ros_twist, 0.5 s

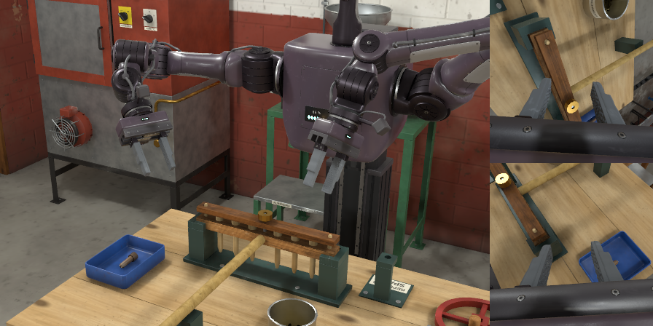R 500 -247 1073, 34 62 -71, 87 -49 -1, 48. L 450 108 1091, 47 -15 -87, 80 -33 50, 50. Base. Camera 1561 558 1631, -81 -45 -38, -49 87 0

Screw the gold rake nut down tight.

finished: true
